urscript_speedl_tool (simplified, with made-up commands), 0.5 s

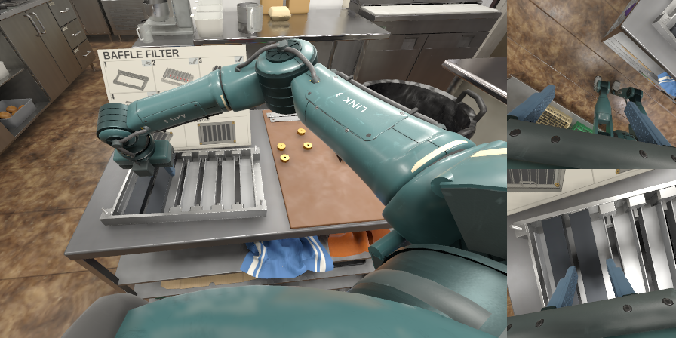R -241 429 404, -2 94 35, 100 0 7, 46. L -394 253 47, -1 100 0, 87 1 50, 110. Base. Head -30 46. Camera 492, 0 72 69, 100 0 0

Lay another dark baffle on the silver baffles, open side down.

right: speedl(in_tool([0.071, 0.175, -0.007, 0.01, 0.00, -0.02]), a=5)
right: rq_move(148)
left: speedl(in_tool([0.000, 0.000, 0.000, 0.00, 0.00, 0.00]), a=5)
left: rq_move(0)
set_base([0.000, 0.000, 0.000])
set_head([0.00, 0.00])
